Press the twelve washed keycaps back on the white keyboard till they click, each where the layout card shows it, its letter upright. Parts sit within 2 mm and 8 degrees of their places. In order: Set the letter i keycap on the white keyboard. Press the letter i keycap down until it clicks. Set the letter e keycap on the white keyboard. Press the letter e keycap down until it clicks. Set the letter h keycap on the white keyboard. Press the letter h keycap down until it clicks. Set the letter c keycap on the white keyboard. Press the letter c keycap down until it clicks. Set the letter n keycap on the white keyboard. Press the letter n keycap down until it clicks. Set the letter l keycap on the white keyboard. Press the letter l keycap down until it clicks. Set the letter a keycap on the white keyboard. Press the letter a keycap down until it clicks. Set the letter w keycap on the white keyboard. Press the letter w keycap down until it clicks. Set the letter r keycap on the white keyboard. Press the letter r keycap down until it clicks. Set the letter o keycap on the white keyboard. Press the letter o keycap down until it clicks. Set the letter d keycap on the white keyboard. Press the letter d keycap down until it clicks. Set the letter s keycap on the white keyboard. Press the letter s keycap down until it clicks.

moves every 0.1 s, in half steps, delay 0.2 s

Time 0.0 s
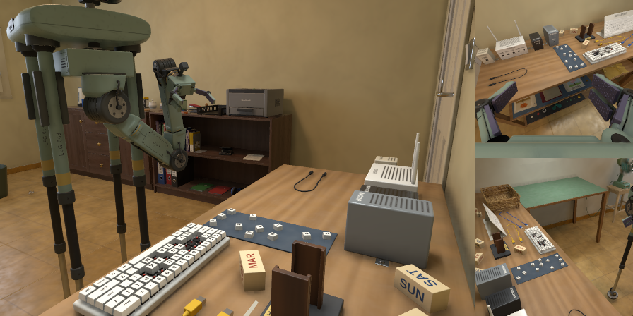C513 R468517516557551436423506437120e434575567

hold
B505502500
B517506500
B531512500
B543516500
B547517500
B544516500
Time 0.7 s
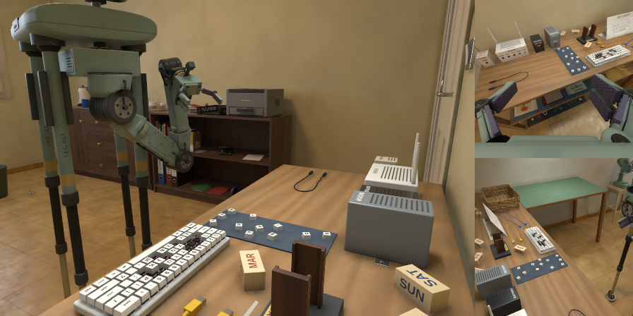C513 R479517510557551436423506437120e445575561

B535513499
B521508499
hold
hold
hold
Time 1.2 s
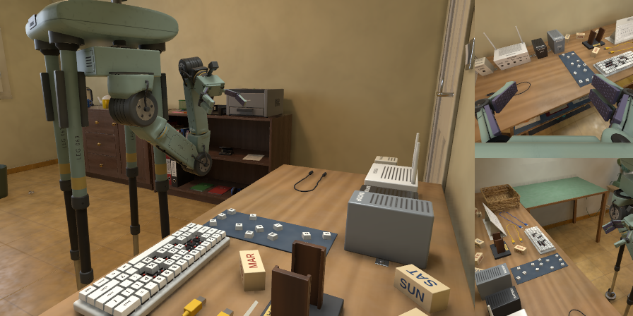C513 R493517502557551435423506437120e460575552

hold
hold
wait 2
R504500492500500502500
R511498480500502504500
R518496463500502508500
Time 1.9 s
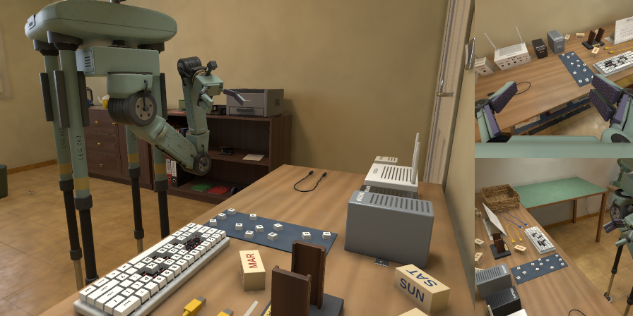C513 R493517502557551435423506437120e460575553

R524494447500502512500e538472500
R527494431501502514500e546464498
R528498415503502516500e554458490
R526502399503500516500e563452481
R523506381505500518500e573444473
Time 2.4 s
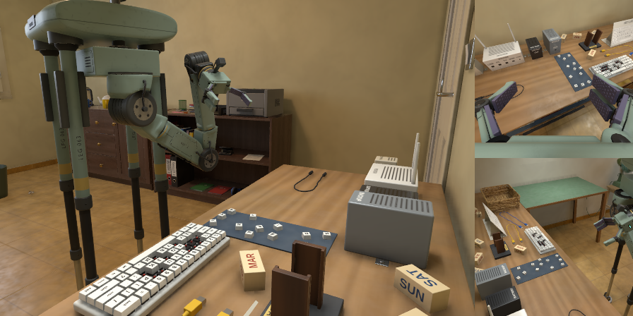C513 R499515488550557435421498438120e471567551

R516512367505498518500e578436463
R506520360507496514500e578432451
R494530354509496512500e576428443
R482538355510494510500e573428435
R472548357508492506500e565422425
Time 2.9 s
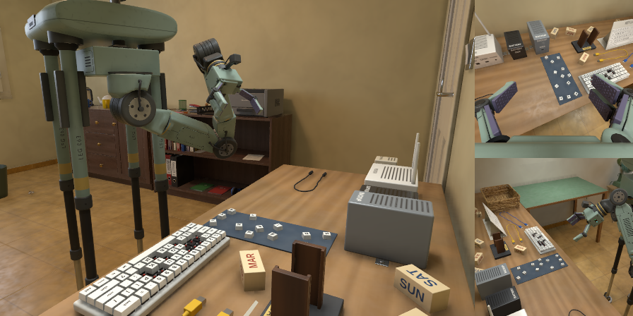C513 R503519454541569440424490436120e492548540

R463556366506492502500e553420420
R455560378506492498500e548422414
R452564392504492496500e538426409
R452568402502494494500e530428413
R455564418500496490500e519428417
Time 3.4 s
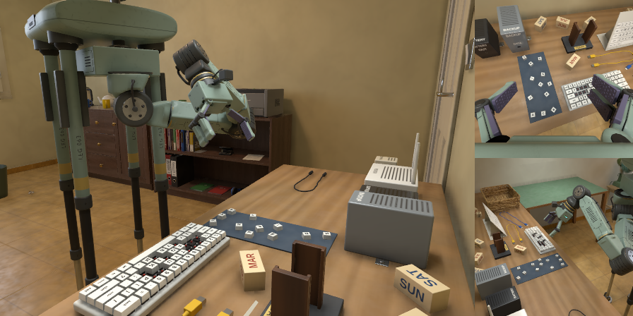C513 R494534417543575450430493429120e507526516

R459558432496496490500e509430420
R464554446494496490500e503438428
R470548457494498490500e499448434
R475542465494500492500e494452444
R481534473494500492500e494458454
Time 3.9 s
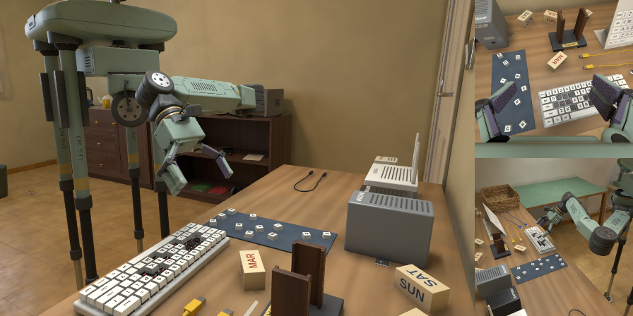C513 R484551398552570452433499426120e510508494

R487526479496500494500e492466460
R491518486496502496500e491474472
R494512492e493482484
hold
R500502498500500500500
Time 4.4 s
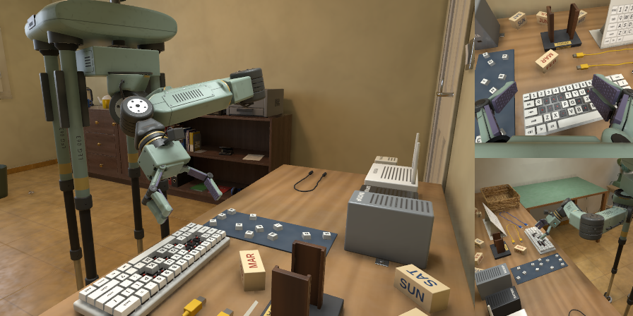C513 R480558391557565449433500426120e508500484

R500500500
hold
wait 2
R516502511504490506460
R531504521509478512460
R547504532513466519460
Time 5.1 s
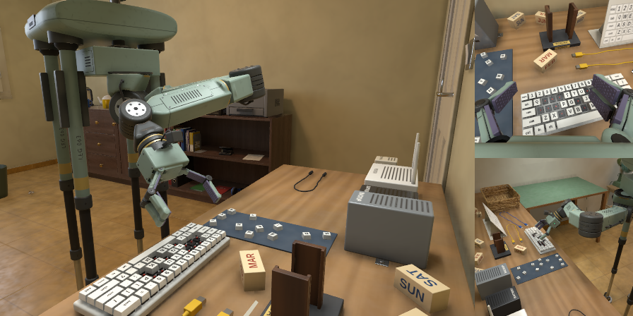C513 R480559391557565450434500425120e508500485

R558506540517458525460
R566508547517454531460
R568508549513450533460
R568508549511450532460
R566510547507450534460e502518538
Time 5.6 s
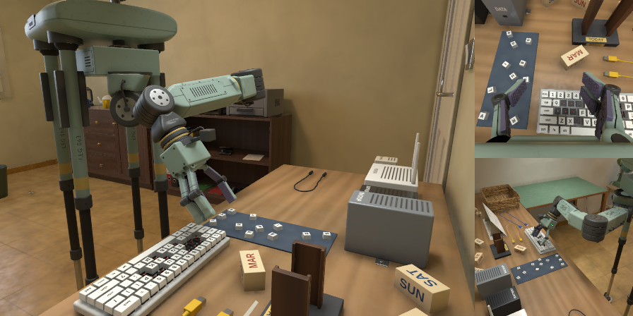C513 R497561403551585484470499404082e509503492

R568512547503448536460
R568514547501448536463
R566520545499450534500
R562524543495452534500
R553528536491458528500e496532540
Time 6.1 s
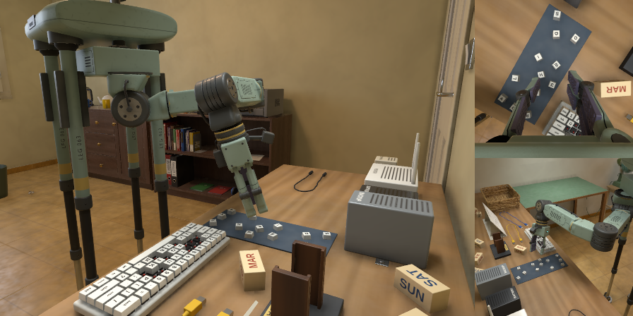C513 R513564415525597503513500401041e510511503

R543530528491464524500
R527528517493472518500
R512522508496482510500
R504518504498490504500
R500510500
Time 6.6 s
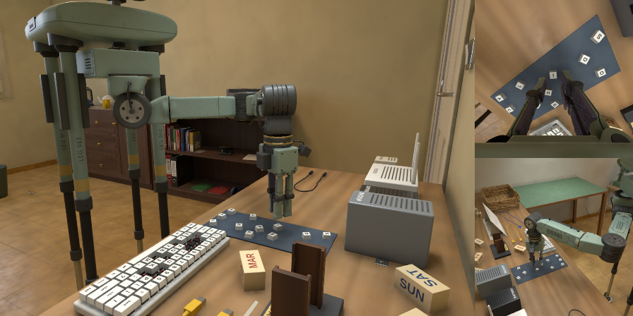C513 R525571422501600501546500411026e509520511

R498506498
hold
hold
hold
R500510500500498500500
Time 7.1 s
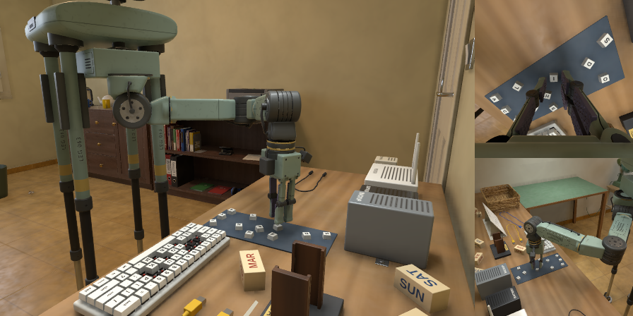C513 R525573422500600500548500412026e509521511

R498522500500496500500
R498522500
R500518500500498500485
R502510500
R500504500
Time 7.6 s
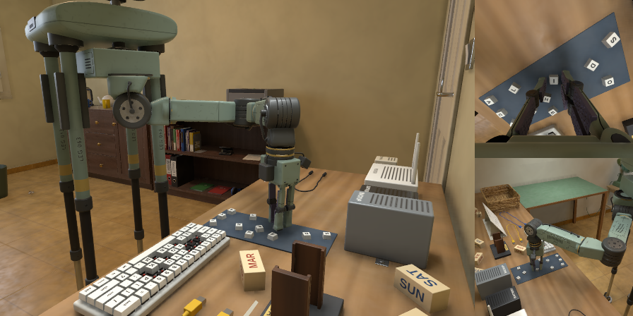C513 R524578422500600500550500414026e509523511

hold
R500500500
hold
R500500500500500500495
hold
hold
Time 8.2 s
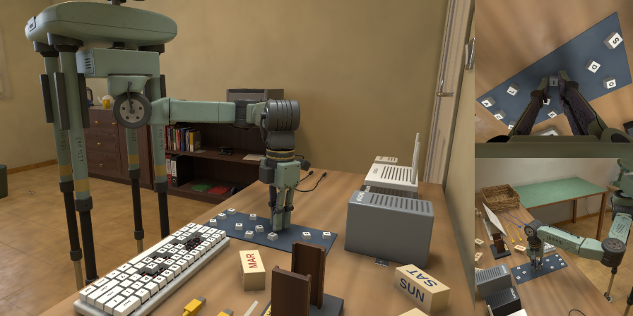C513 R524578422500600500550500414015e509524511

R500484500
R498468498500502500500
R485464487500510500500
R469468471500518500500e505478476
R450468454500528500500e508478460
R436468441500534500500
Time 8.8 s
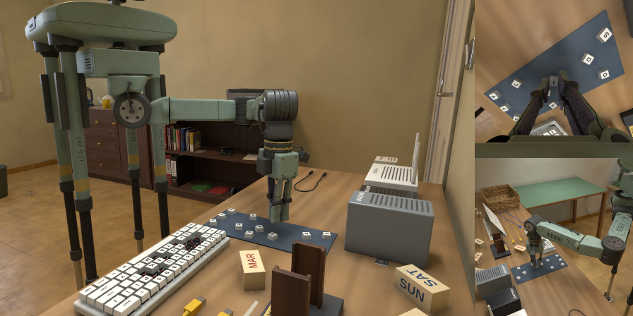C513 R521571419500600500544500410015e509520508

R425472433500538500500
R421478429500540500500
R419484427500542500500e499486426
R417488427500542502500e493482418
R417492427500542502500e489488415
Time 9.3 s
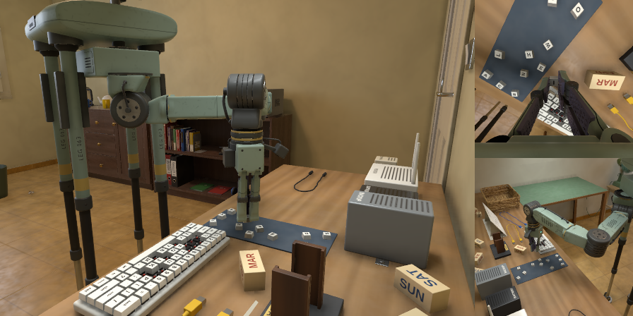C513 R501564401501600500509500400015e510516490

R419496425498542500500e486500413
R419500427498542500500e481496417
R417508427498542500500
R429512435500536500500
R442514446500530500500
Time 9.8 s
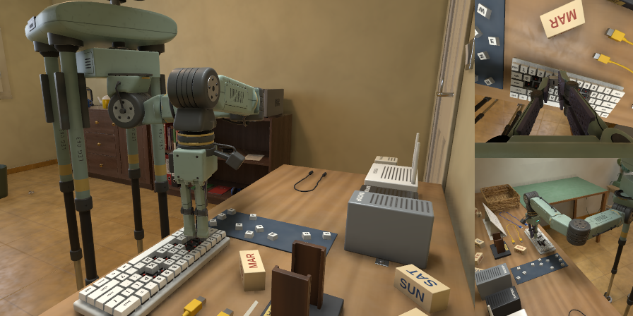C513 R476564379500600500466501406015e505514466

R458518462498522502500
R475518477498514502500e491506480
R488514490
R496510498
hold
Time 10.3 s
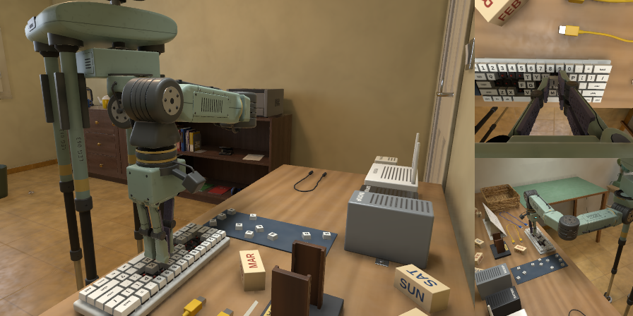C513 R468568371500600500452500412015e501516455

R502502500
hold
hold
R502508500500502500500
R502516500
R502518500
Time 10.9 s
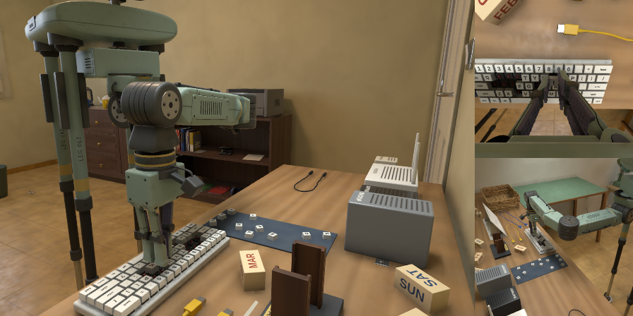C513 R468569371500600500452500412015e501517455

R500514500500500500511
R500508500
hold
hold
R500500502
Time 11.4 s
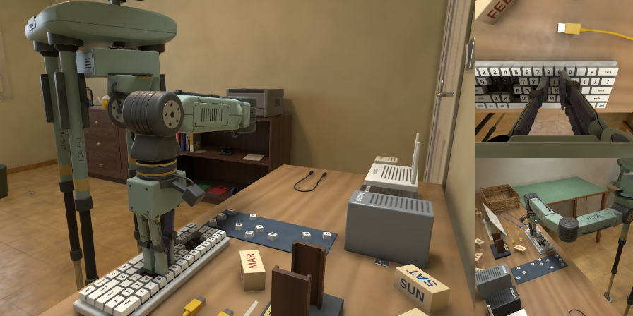C513 R468572371499600500452500413026e501519455

R500494502
R498488498498500500500
R491490482494500502500
R485494469490500506500
R489502478
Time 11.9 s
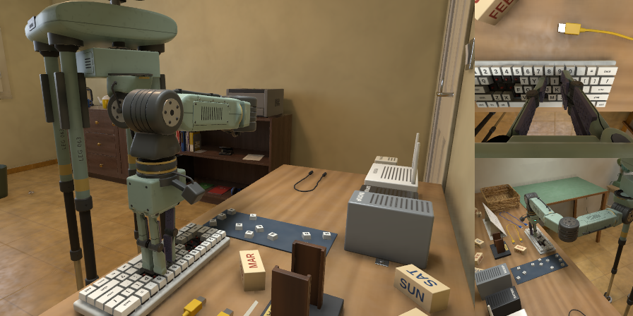C513 R468571371500600499452499413026e501519455

R496510494
R498518500
R500524500e502506504
R500522500
hold
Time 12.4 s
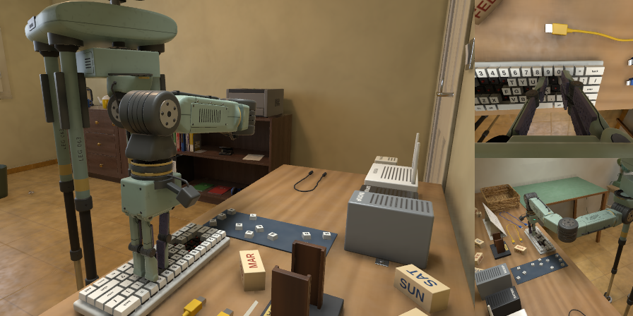C513 R466572367498600495452494413026e500520454

hold
R498498498498500502500
R500478502498500502496
R513468515498498500500
R531468533500496500500
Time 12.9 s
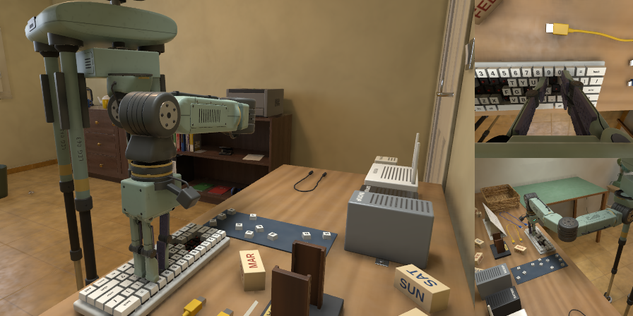C513 R466572367497600495452495413026e501519454

R548474552502494500500e524486555
R559478565502494500500e527484571
R569482575502492498500e527488581
R573490579504492498500e523498583
R575496581504492500500e519498585
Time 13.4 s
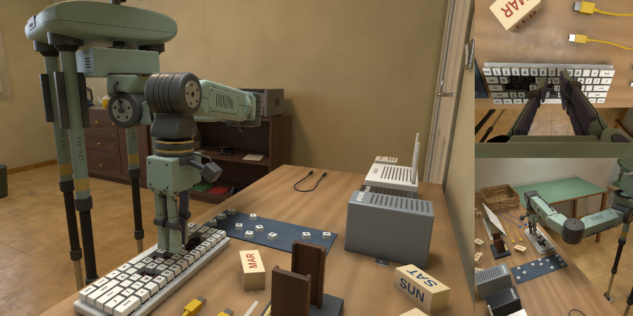C513 R477564380498600495456495410023e507516470

R575502581504490500500
R573510579504492498500
R573518579504492498500
R563524569504492498500e501512570
R550530554504494500500e500506554
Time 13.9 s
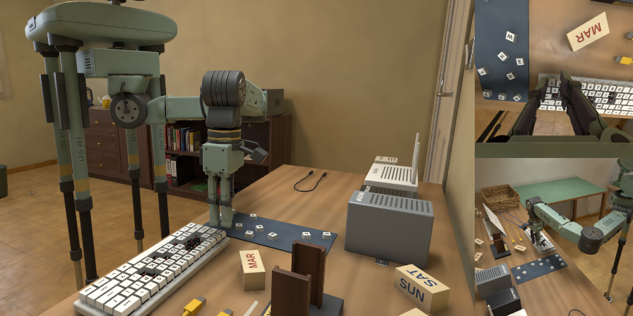C513 R500565404499600498464498407023e510519494

R533530533502496500500
R517528519502496498500
R506520508
R500512504
R498504500
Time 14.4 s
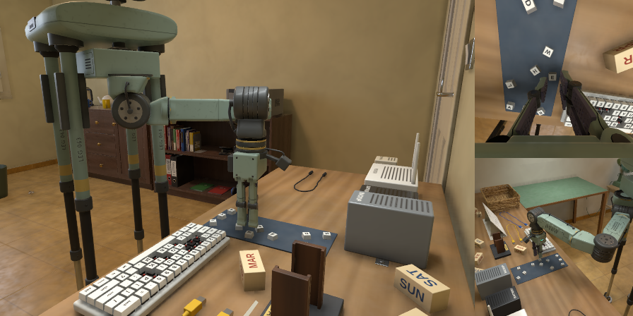C513 R508572413500600500468500405023e510521503

R498502500
hold
hold
hold
R498512498500502500500
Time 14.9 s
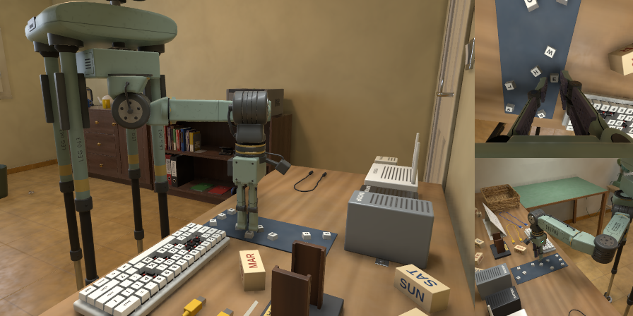C513 R507573413500600500468500405023e510522503

R496522498500504500500
R496522500
R500516500500502500489
R500510500
R500506500
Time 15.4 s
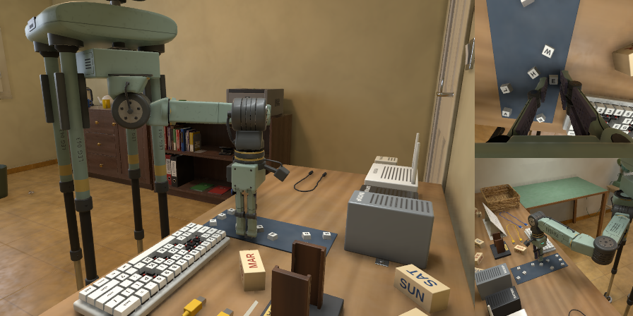C513 R507577413500600500466500406021e510524503

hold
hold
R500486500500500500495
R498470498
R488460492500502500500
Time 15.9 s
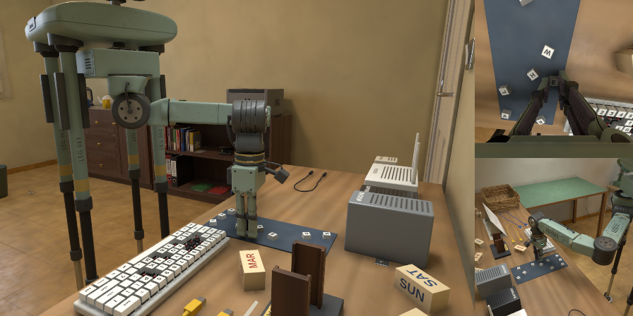C513 R507576413500600500466500406015e510524503

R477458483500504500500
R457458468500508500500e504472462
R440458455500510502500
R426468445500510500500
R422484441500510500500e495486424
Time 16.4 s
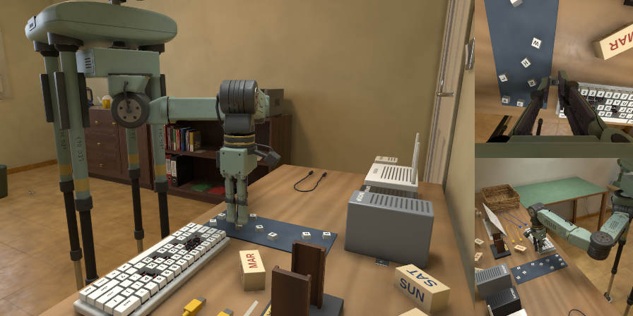C513 R498565406500600500461500408015e510518495

R428500447500510500500e493488432
R442514458500508502500
R461520470500506502500
R479522483498504500500
R490518494498502500500
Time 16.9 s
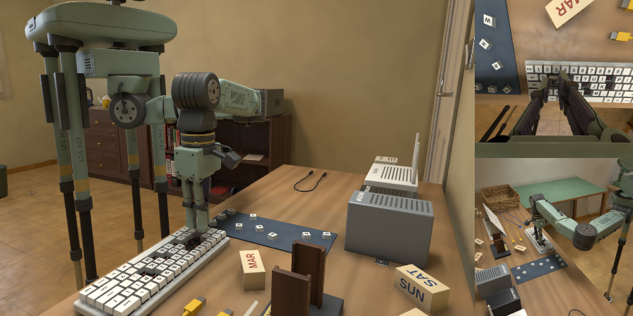C513 R480566393500600501453501412015e509517478

R496512498
hold
R500502500
hold
hold
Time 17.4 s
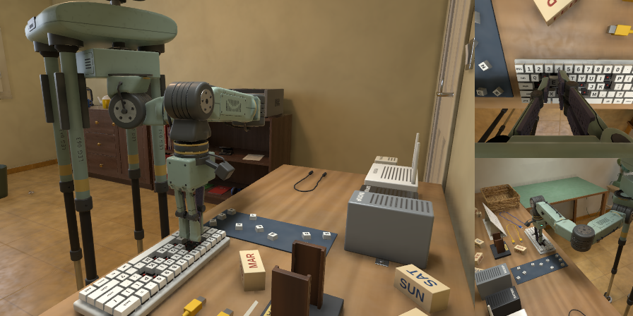C513 R479569392500600500452500412015e509519477

R500508500
R500516500500502500500
R500520500
R502514500500500500511
R500508500
R500502500
